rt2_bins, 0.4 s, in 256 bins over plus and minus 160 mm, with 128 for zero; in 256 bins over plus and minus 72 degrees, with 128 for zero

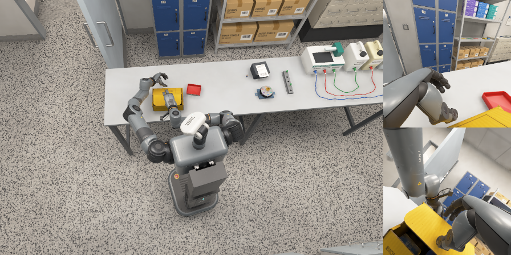R 527 63 1096, 58 -1 -81, 81 -2 58, 48, tips 17 14 124, 26 79 125, 6 79 124, -13 41 67. L 717 23 1007, -16 -61 -77, -97 26 0, 50, tips 17 -14 124, 27 -80 124, 6 -80 124, -13 -40 67. Base. Camera -316 195 2639, 35 -14 -93, -30 -95 3

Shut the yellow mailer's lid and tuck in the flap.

0 133 127 120 128 125 126 127 128 128 128 128 128 128 128 128 128 128 128 128 120 121 125 128 128 127 123 128 128 128 128 128 128 128 128 128 128 128 128 128 128 128
